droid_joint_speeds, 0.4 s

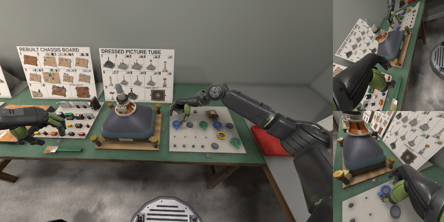R joints 64 36 -70 87 96 -55 4, 495 -34 54, -35 35 -87, 71 71 0, 38, tips 15 10 125, 15 84 125, 7 43 74, -10 40 66, -21 39 59. L joints 93 109 -82 123 114 -68 -33, 305 390 169, 1 1 -100, -70 71 0, 41, tips 15 -19 124, 24 -75 125, 7 -75 125, -10 -40 66, -22 -40 59. Torso joints 306. Base. Head 2 47. Camera 100 4 526, 68 2 -73, 3 -100 0

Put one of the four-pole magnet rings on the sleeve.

[-0.04, 0.00, 0.00, -0.02, 0.00, 0.02, -0.04, 0.60, 0.000, 0.000, 0.000, 0.000, 0.000, 0.000, 0.000, 0.000, 0.000, 0.000, 0.000, 0.000, 0.000, 0.000, 0.000, 0.00, 0.00, 0.00, 0.00, 0.00, 0.00, 0.00, 0.57, 0.000, 0.000, 0.000, 0.000, 0.000, 0.000, 0.000, 0.000, 0.000, 0.000, 0.000, 0.000, 0.000, 0.000, 0.000, 0.000, 0.000, 0.000, 0.000, 0.00, 0.00]
